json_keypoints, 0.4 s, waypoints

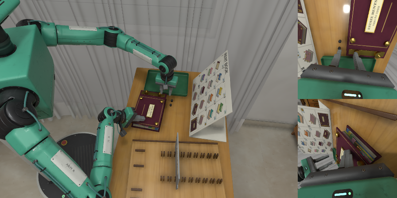R 522 -110 65, 81 11 -57, -56 -8 -82, 0. L 686 7 101, 0 0 -100, -86 51 0, 38. Base. Camera 436 -737 1014, 12 61 -78, 97 -23 -3
{"right": {"points": [424.4, -124.0, 133.3, 527.6, -109.4, 73.0, 516.3, -111.1, 56.5]}, "left": {"points": [685.8, 6.2, 220.6, 660.8, 21.5, 100.7, 710.4, -8.3, 100.5]}, "base": [0.0, 0.0, 0.000]}

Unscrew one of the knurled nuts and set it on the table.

{"right": {"points": [424.9, -124.0, 133.3, 527.6, -109.3, 72.1, 516.2, -111.2, 55.8]}, "left": {"points": [671.3, 19.5, 221.7, 668.5, 48.5, 101.8, 673.0, -9.2, 101.7]}, "base": [0.6, -0.8, 0.000]}
